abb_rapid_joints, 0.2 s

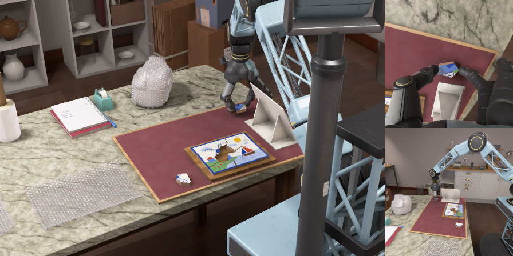R joints 10 44 -18 88 15 50 56, 757 -280 806, 0 -2 -100, 3 -100 2, 47, tips 0 -37 176, 30 112 167, 0 34 178, -30 115 166. Torso joints 371. Base. Camera -690 913 1878, 70 -48 -53, -57 -82 -2
MoveAbsJ [9.9,43.8,-17.5,87.9,14.5,49.8,56.2], vmax, fine, tool0;
g_MoveTo 47.0;
Set_thumb [0.0,-36.6,175.8];
Set_index [30.3,112.1,167.0];
Set_middle [0.0,33.7,178.1];
Set_ring [-30.3,114.5,165.7];
Set_torso [371.3];
Set_base [0.0,0.0,0.0];

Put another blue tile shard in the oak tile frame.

MoveAbsJ [9.9,42.1,-16.9,88.3,13.4,50.8,53.5], vmax, fine, tool0;
g_MoveTo 32.0;
Set_thumb [0.0,-31.8,174.4];
Set_index [30.3,107.5,169.3];
Set_middle [0.0,25.9,176.4];
Set_ring [-30.3,114.7,165.3];
